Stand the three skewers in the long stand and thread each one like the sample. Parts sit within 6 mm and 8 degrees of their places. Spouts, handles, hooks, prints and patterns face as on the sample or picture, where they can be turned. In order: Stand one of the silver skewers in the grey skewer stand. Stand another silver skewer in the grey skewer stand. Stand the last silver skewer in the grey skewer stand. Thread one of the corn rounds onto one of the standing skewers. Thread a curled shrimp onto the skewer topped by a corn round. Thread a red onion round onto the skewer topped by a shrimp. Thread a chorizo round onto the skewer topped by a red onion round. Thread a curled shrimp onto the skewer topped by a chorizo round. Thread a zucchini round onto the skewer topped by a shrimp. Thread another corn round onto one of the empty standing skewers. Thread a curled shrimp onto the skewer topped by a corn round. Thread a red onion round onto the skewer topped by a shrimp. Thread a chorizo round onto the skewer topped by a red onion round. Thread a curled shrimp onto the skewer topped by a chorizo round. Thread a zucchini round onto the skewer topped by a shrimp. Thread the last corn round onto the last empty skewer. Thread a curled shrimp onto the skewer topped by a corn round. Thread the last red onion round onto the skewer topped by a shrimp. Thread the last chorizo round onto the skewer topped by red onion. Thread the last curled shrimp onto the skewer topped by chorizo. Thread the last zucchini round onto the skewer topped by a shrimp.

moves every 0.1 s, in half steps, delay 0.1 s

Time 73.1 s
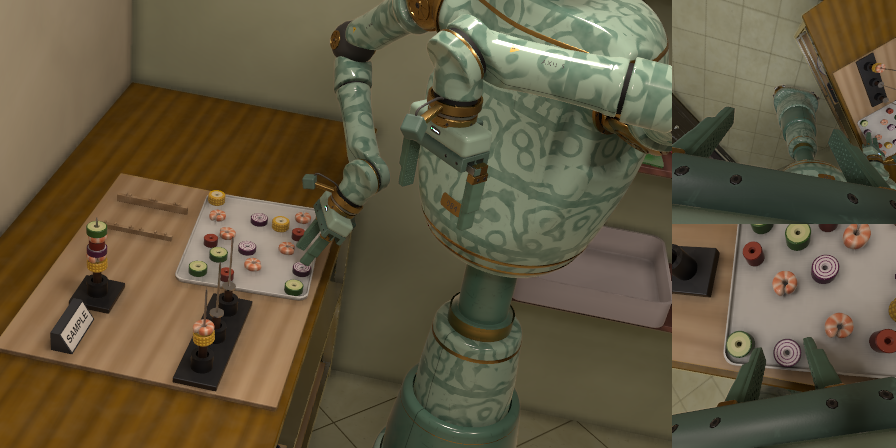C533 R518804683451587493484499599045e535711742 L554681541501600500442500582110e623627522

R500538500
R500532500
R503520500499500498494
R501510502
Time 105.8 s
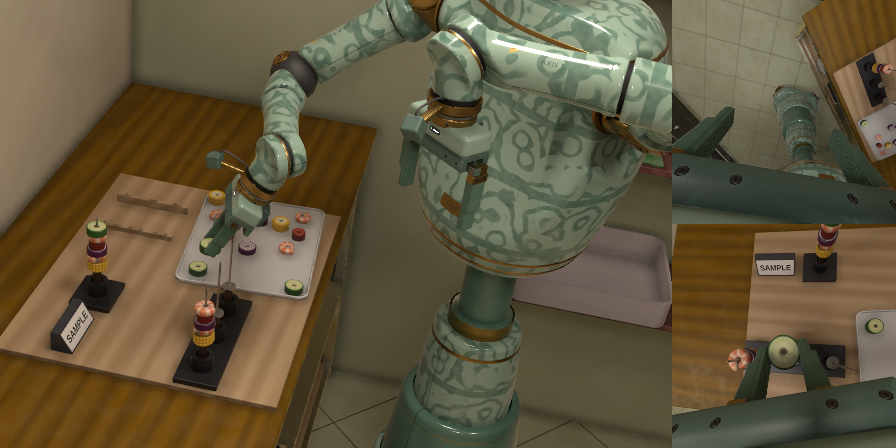C533 R475763621451587497492499600033e506711694 L554681541501600500442500582110e623627522

R502510421498490501500
R499506446498492501500
R500504474
hold
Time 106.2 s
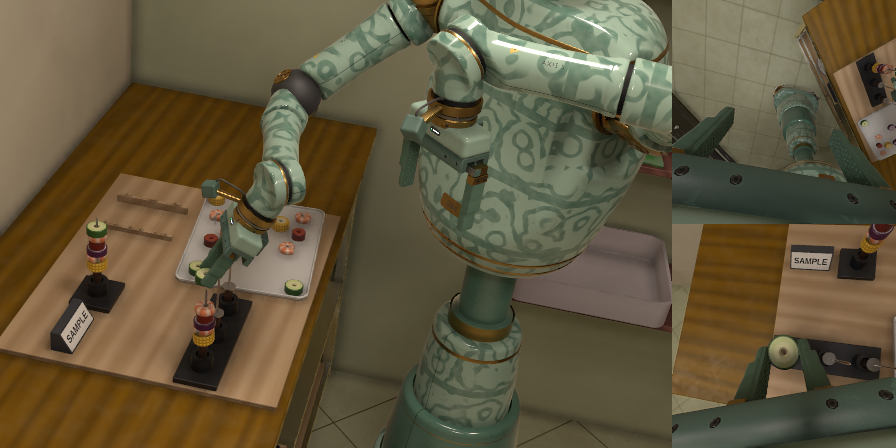C533 R475765603451587494485499599033e507712678 L554681541501600500442500582110e623627522

hold
R501500502
hold
R504508502
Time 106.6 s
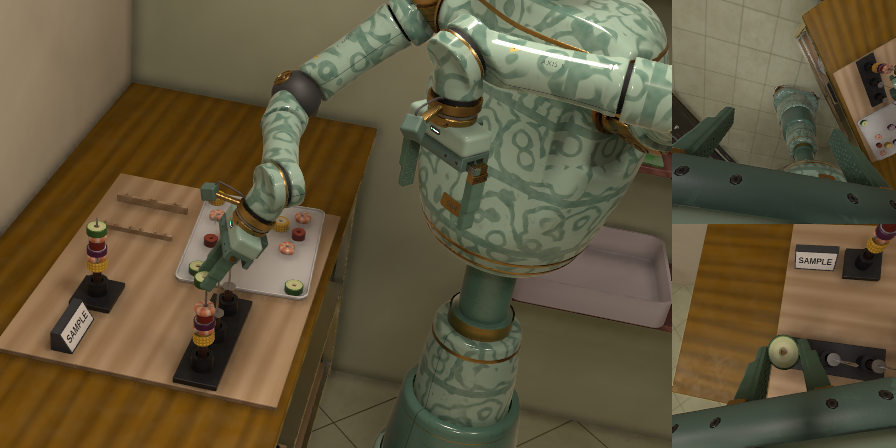C533 R475765602450587493484499599033e508712677 L554681541501600500442500582110e623627522

R507514502500500497500
R504520502
R501524502
R501532502
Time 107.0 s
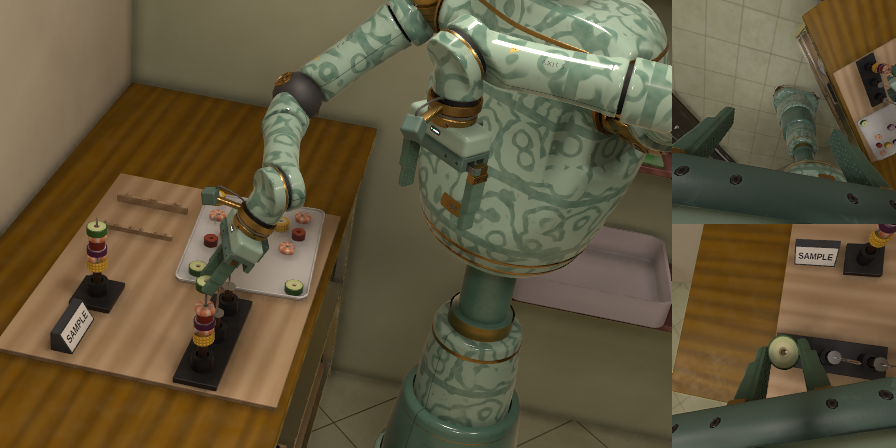C533 R475768602452587493484499599033e508712677 L554681541501600500442500582110e623627522

R501538502
R501544502
R501540502
R501524502
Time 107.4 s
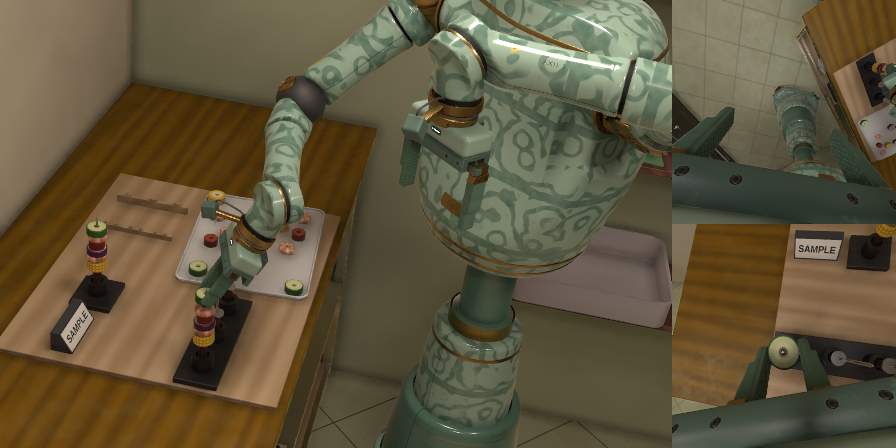C533 R475775602451587493484499599033e510714676 L554681541501600500442500582110e623627522

hold
R500510503
R500510503
hold
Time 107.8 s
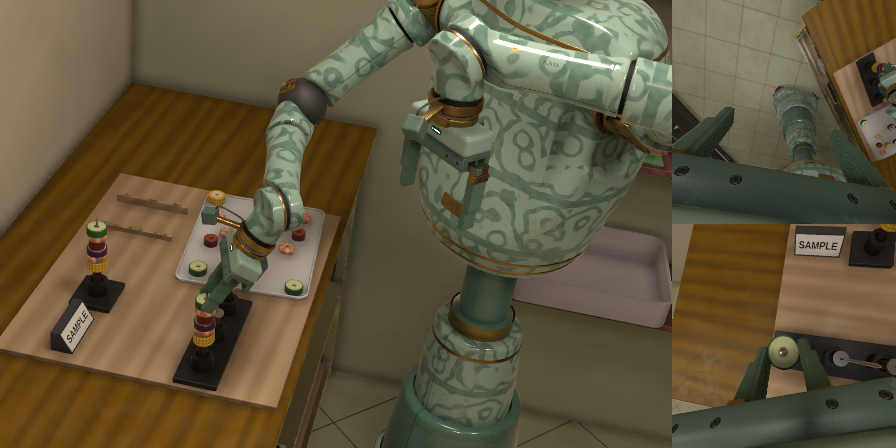C533 R476776602451587493484499599033e510714676 L554681541501600500442500582110e623627522

R500506503
R500502503500500500516
hold
hold
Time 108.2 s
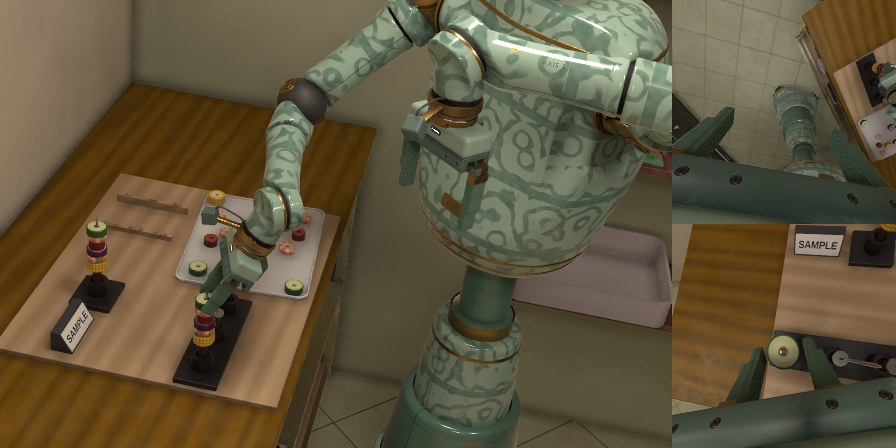C533 R476777602451587493484499599049e510715676 L554681541501600500442500582110e623627522

hold
R503494500
R510480502
R521466506
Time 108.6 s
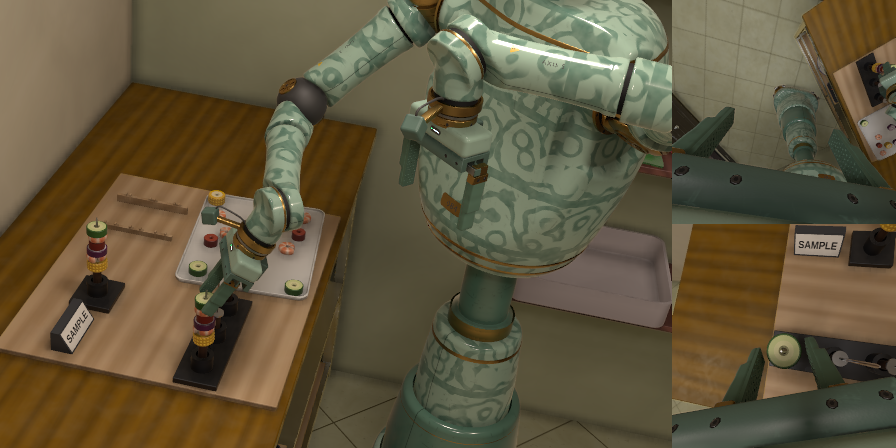C533 R476776602451587493484499599049e510715676 L554681541501600500442500582110e623627522

R535452517
R548448536
R549472566502502499500
R543504592502502499497
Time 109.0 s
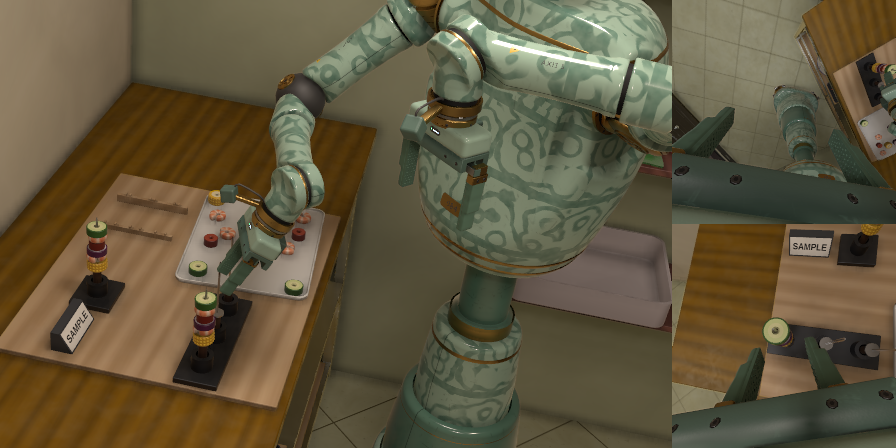C533 R484766607451587492484500599049e510715682 L554681541501600500442500582110e623627522

R533528605500502500500
R527534610500504500500
R521536610
R520536608502502499500
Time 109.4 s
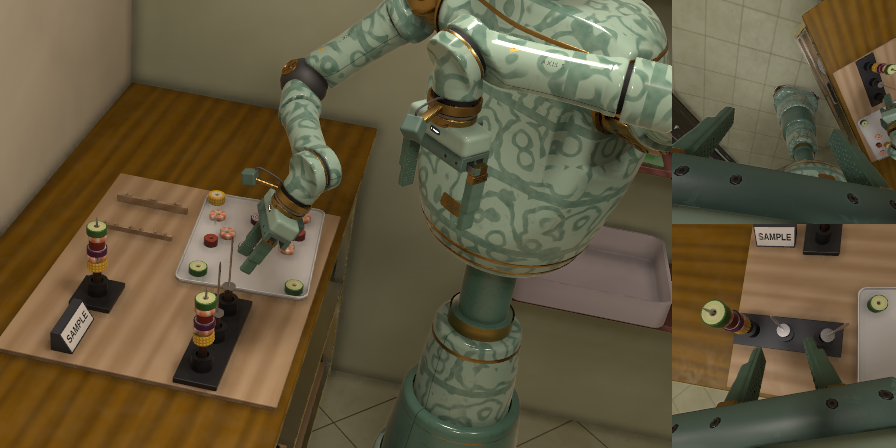C533 R491772629451587493486500599046e511716701 L554681541501600500442500582110e623627522

R521536607502502499500
R521534610
R518532610500502500500
R518532610500504500500
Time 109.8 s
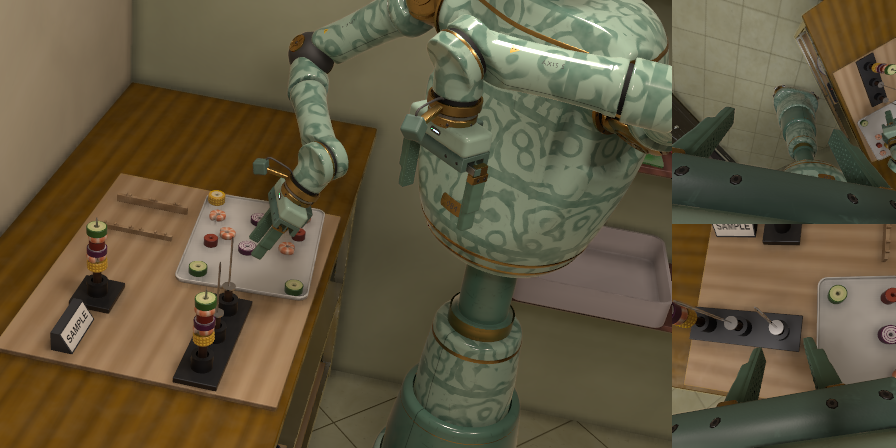C533 R495779652451587494487499599046e514710721 L554681541501600500442500582110e623627522

R517530608
R517530608
R517528608500502500500
R518528610
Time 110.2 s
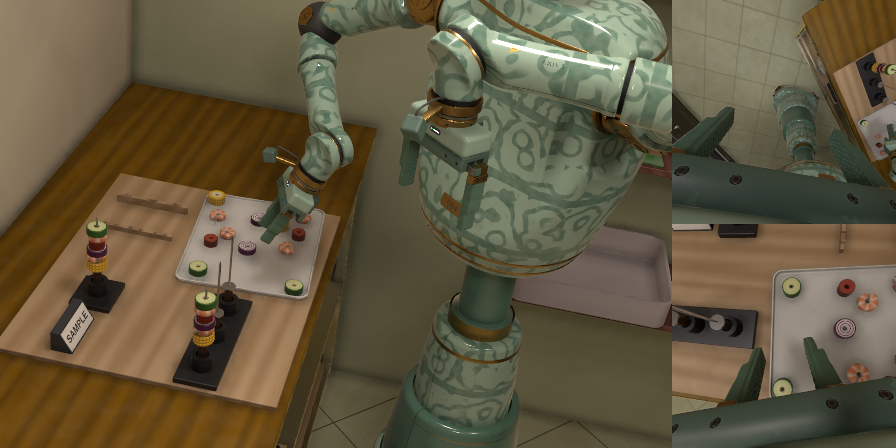C533 R499785675451587495489500599046e518700736 L554681541501600500442500582110e623627522

R518530610503502500500
R517530608503504500500
R517530608500504500500
R517530608
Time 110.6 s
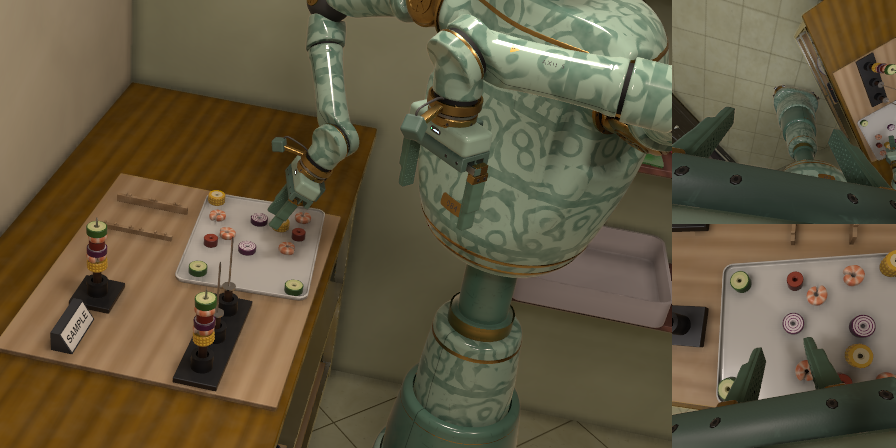C533 R502791698451587497491499600046e521691746 L554681541501600500442500582110e623627522

R517534605500502500500
R517540598
R513540572
R509532542500502500500
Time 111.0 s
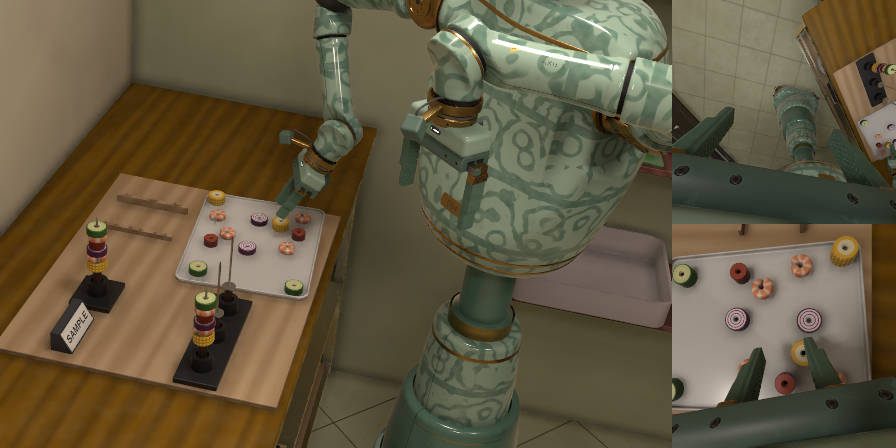C533 R506799720450587497492499600046e523686750 L554681541501600500442500582110e623627522

R504518517
R502506506
hold
hold
R500508497
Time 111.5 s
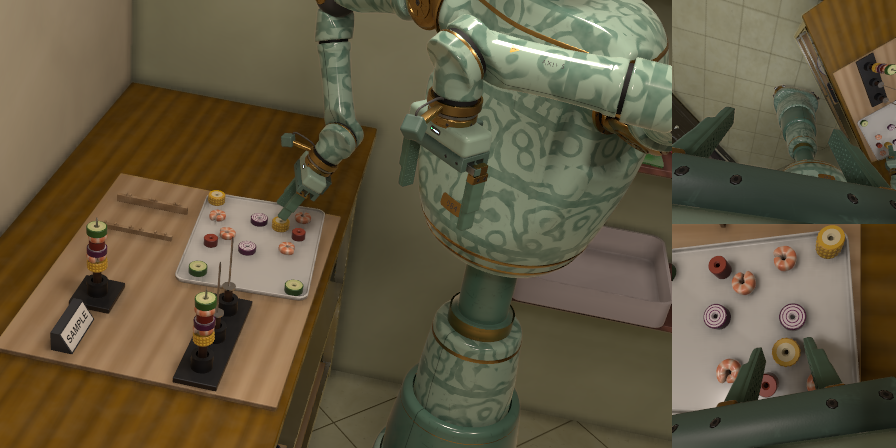C533 R506802723450587497493499600046e525688750 L554681541501600500442500582110e623627522

R499518498e497516490
R500530500
R500536500
R503532500502500499500
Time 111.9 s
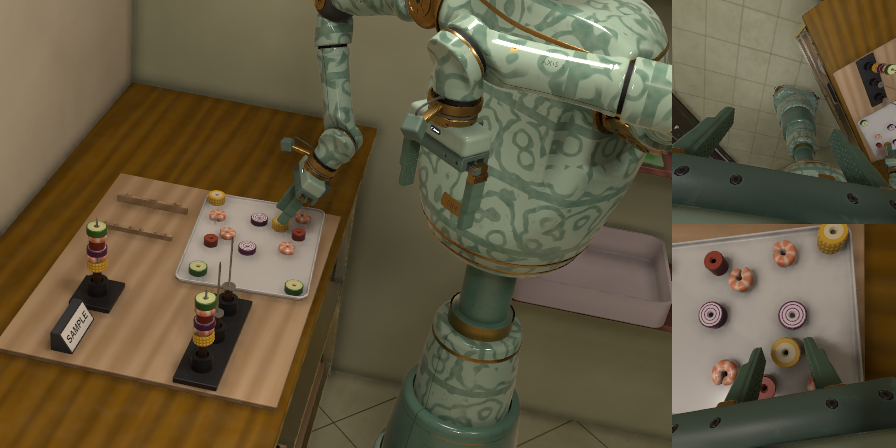C533 R506806723450587497493499600046e525691748 L554681541501600500442500582110e623627522

R500522500502500499492
R500512500
hold
R500500500500500500492
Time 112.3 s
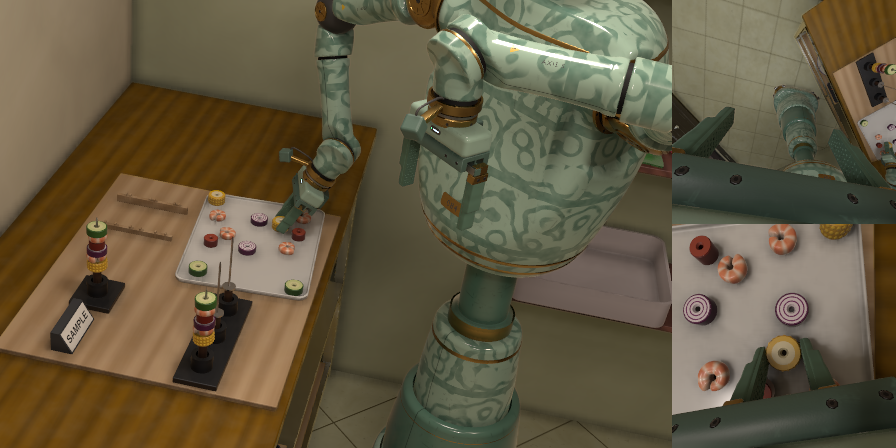C533 R506811723451587498493499600038e526696746 L554681541501600500442500582110e623627522

hold
R500500500500500500492
hold
R500498500500500500492
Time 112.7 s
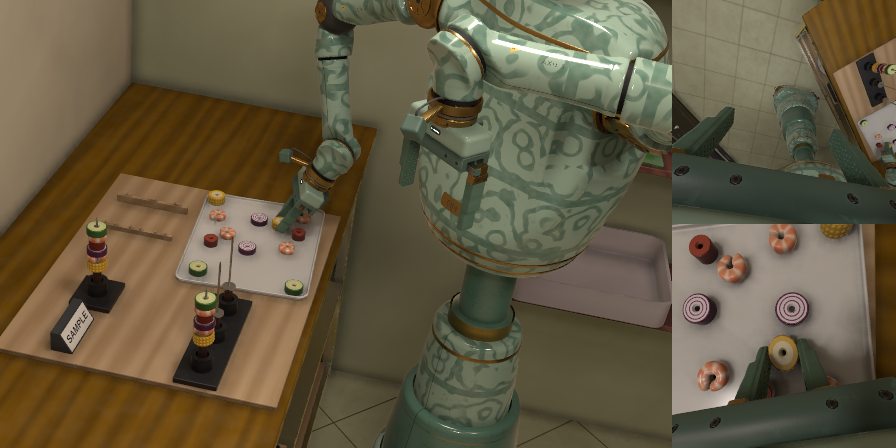C533 R506812723451587498493499600031e526696746 L554681541501600500442500582110e623627522

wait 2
R500500500500500500492
hold
R501498502500500500492
R501482502
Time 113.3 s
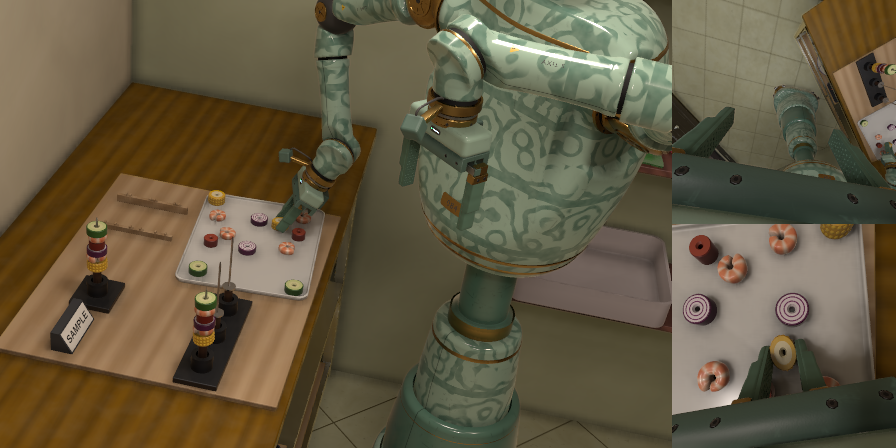C533 R506811723451587498493499600027e526696746 L554681541501600500442500582110e623627522

R499464496
R494446477
R487434453
R481434430
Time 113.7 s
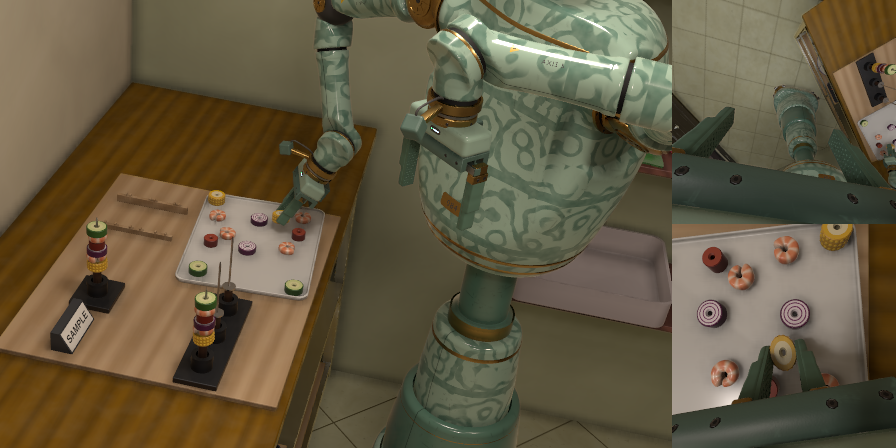C533 R506805721451587498493499600026e524691748 L554681541501600500442500582110e623627522

R476442415500502503500
R476446408
R474446407500502500500
R476448408500502500500
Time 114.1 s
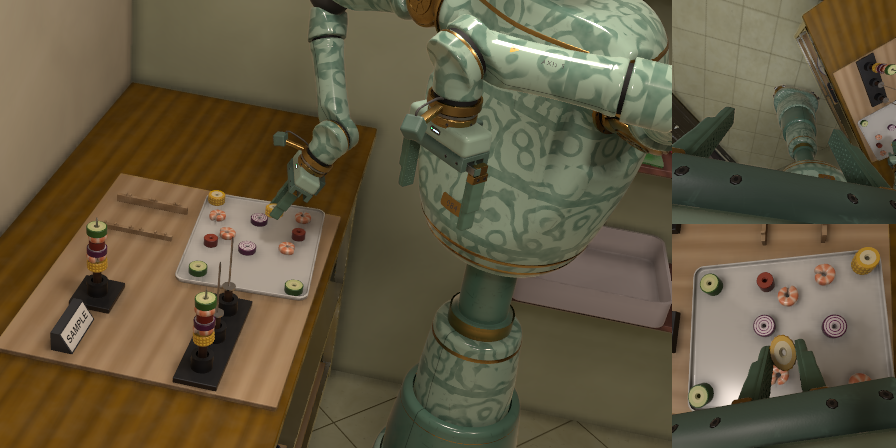C533 R502792705450587498494499600026e521687747 L554681541501600500442500582110e623627522

R477448410500502500500
R477446410500502500500
R474446410500502500500
R474448410498504501500
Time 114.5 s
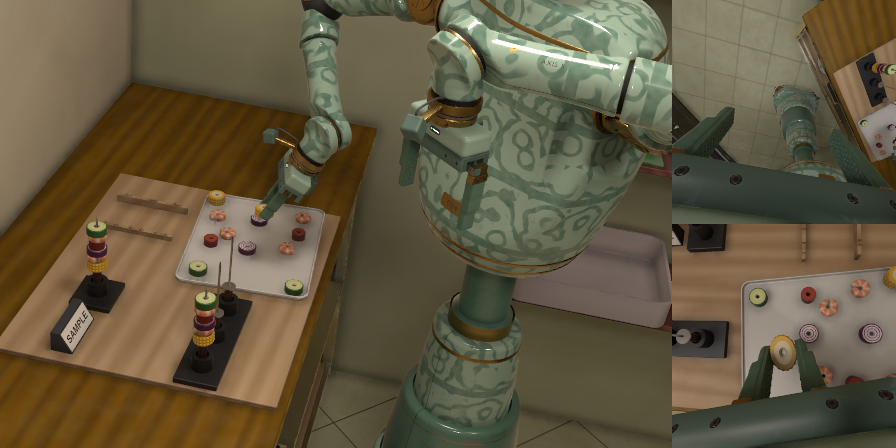C533 R497781685451587499495498600026e518690743 L554681541501600500442500582110e623627522

R476448408
R477448410500502500500
R476448408500502500500
R476456405
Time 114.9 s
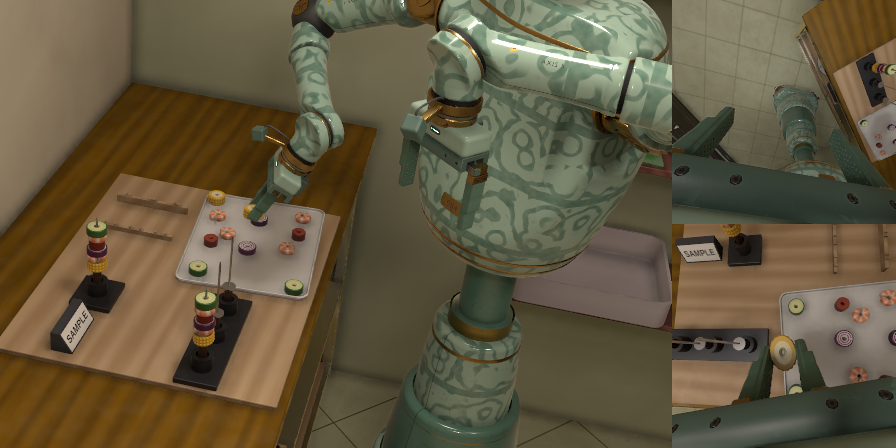C533 R491770666451587500497498600026e513698733 L554681541501600500442500582110e623627522

R473466402500502500500e474538415
R474480400500502500500e476536405
R472492398498504501500
R474504400
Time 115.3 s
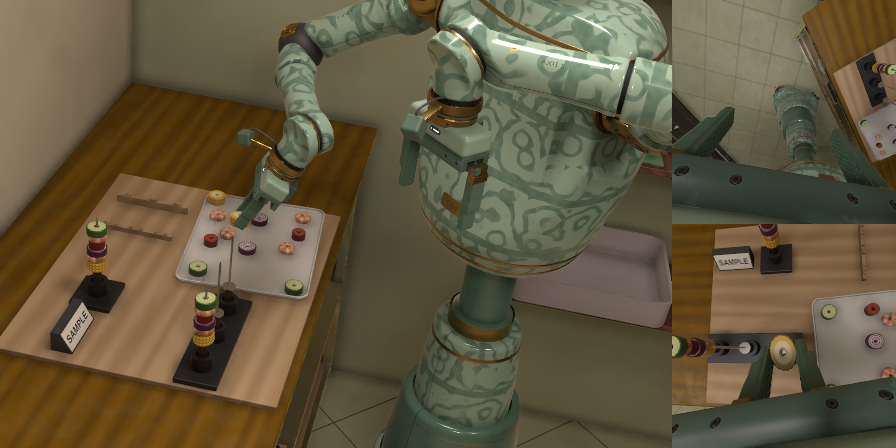C533 R486763645451587501499498600026e508706716 L554681541501600500442500582110e623627522

R476510405
R483510426
R487508451500502500500
R494506477
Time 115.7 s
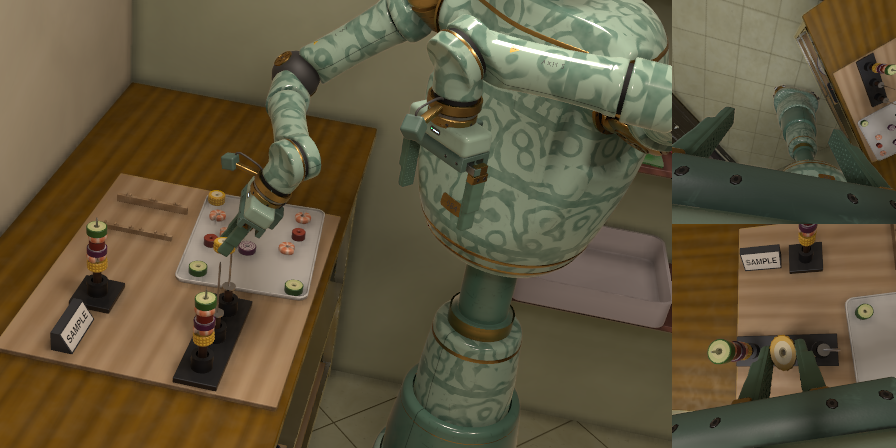C533 R480765626451587501500499600026e507712697 L554681541501600500442500582110e623627522

R498502494498500501500
hold
hold
R501508504
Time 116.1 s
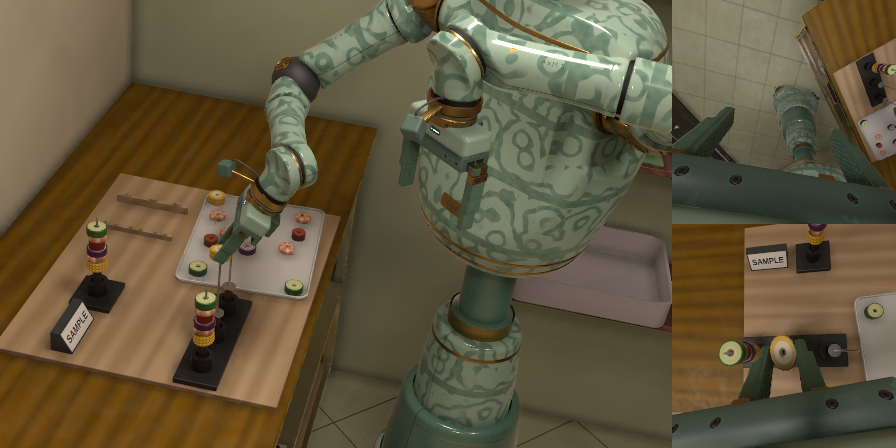C533 R479765623450587501501499600026e507712693 L554681541501600500442500582110e623627522

R501518504
R503524503
R503528500
R501532502
